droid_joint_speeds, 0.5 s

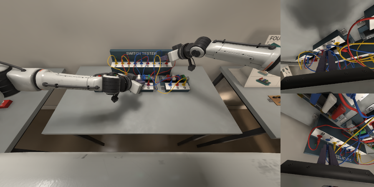R joints 89 42 -100 87 68 -32 28, 688 -144 126, 66 38 -64, -50 86 -1, 9. L joints 81 33 -103 114 26 -50 72, 528 -10 69, 62 -45 -64, 58 81 0, 9. Torso joints 333. Base. Head 0 54. Camera 143 0 492, 58 0 -81, 0 -100 0

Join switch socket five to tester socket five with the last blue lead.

[0.00, 0.00, 0.00, 0.00, 0.00, 0.00, 0.00, 1.00, 0.03, 0.04, -0.01, -0.01, 0.04, 0.05, -0.04, 1.00, 0.001, 0.000, 0.000, 0.000, 0.00, 0.00]
